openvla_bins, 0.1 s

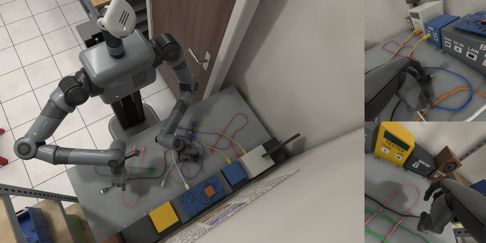R -302 293 1204, -17 37 92, 1 93 -37, 16, tips 17 24 108, 26 69 109, 6 44 75, -13 40 67. L 47 213 1340, -4 64 76, -94 24 -25, 16, tips 17 -24 108, 26 -68 109, 6 -44 74, -13 -40 67. Base. Camera 1342, 7 -35 -93

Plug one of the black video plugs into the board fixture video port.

128 128 128 128 128 128 42 128 128 128 128 128 128 128 128 128 128 128 128 129 128 128 129 133 126 40 128 126 128 128 129 128 128 128 128 128 128 128 128 128 128
